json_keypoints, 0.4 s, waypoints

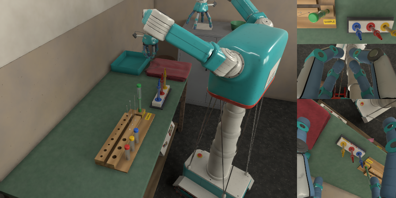R 359 -110 477, 0 0 -100, -19 98 0, 126, tips 0 -73 123, 72 0 123, 0 72 123, -72 0 123. L 455 242 370, 0 0 -100, 91 -42 0, 16, tips 0 15 123, 15 0 123, 0 -15 123, -15 0 123. Base. Camera -255 1131 903, 51 -63 -59, -78 -63 -1
{"right": {"points": [359.2, -109.7, 597.2, 373.0, -181.9, 477.5, 345.6, -38.4, 477.0], "thumb": [0.0, -72.6, 123.2], "index": [72.4, 0.0, 123.3], "middle": [0.0, 72.4, 123.3], "ring": [-72.4, 0.0, 123.3]}, "left": {"points": [455.2, 242.1, 490.5, 471.0, 234.6, 370.4, 438.5, 249.7, 370.5], "thumb": [0.0, 14.7, 123.0], "index": [14.5, 0.0, 123.3], "middle": [0.0, -14.6, 123.2], "ring": [-15.3, 0.0, 123.4]}, "base": [0.0, 0.0, 0.000]}

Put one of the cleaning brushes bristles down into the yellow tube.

{"right": {"points": [359.0, -109.5, 597.3, 372.9, -181.8, 477.6, 345.5, -38.3, 477.0]}, "left": {"points": [432.9, 371.5, 425.6, 448.6, 364.1, 305.5, 415.9, 379.3, 305.7], "thumb": [0.0, 14.3, 123.0], "index": [14.7, 0.0, 123.3], "middle": [0.0, -15.0, 123.4], "ring": [-15.8, 0.0, 123.4]}, "base": [0.1, 0.0, 0.000]}
